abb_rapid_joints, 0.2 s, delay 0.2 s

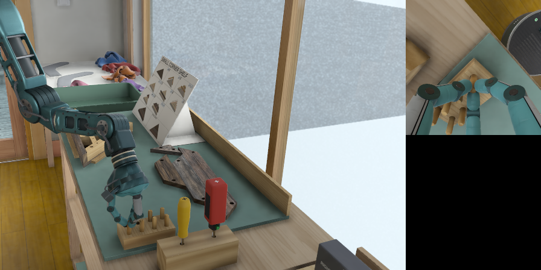R joints 56 22 75 -14 -60 -157, 335 -420 88, 0 0 -100, -25 97 0, 6, tips 0 -11 151, 10 6 152, -10 6 152. Torso joints 809. Base. Camera 99 -1331 725, 39 83 -39, 91 -41 4
MoveAbsJ [56.0,22.1,75.2,-14.4,-59.9,-157.3], vmax, fine, tool0;
g_MoveTo 5.8;
Set_thumb [0.0,-11.4,151.4];
Set_index [9.5,5.5,152.2];
Set_middle [-9.8,5.6,152.1];
Set_torso [809.5];
Set_base [0.0,0.0,0.0];

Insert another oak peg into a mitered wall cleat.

MoveAbsJ [52.2,18.5,89.4,-14.1,-70.2,-159.6], vmax, fine, tool0;
g_MoveTo 2.6;
Set_thumb [0.0,3.7,143.4];
Set_index [-11.3,-6.4,137.5];
Set_middle [10.5,-5.9,137.8];
